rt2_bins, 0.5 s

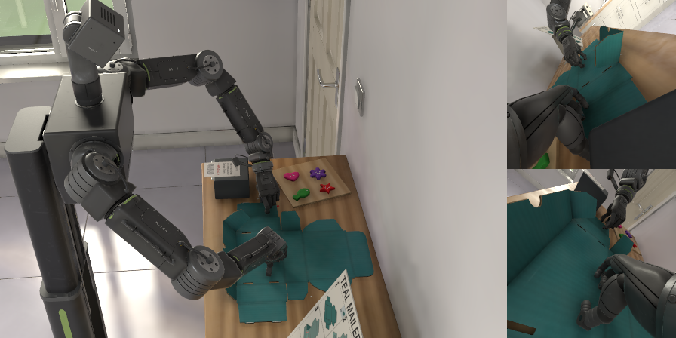R 470 -43 0, 1 -1 -100, 23 97 -1, 28, tips 12 12 90, 13 67 90, 5 37 61, -8 34 54, -18 33 49. L 472 207 2, 0 -11 -99, -19 98 -11, 32, tips 11 -9 91, 13 -69 91, 5 -36 63, -9 -34 56, -18 -33 50. Base. Camera 363 -1424 1397, 4 80 -60, 100 -6 -2

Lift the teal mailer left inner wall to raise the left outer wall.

0 128 128 128 128 128 128 164 128 128 128 128 128 128 128 128 128 128 128 128 128 128 128 128 127 150 71 117 129 163 130 127 127 128 128 128 128 128 128 128 128 128 128 128 128 128 128 128
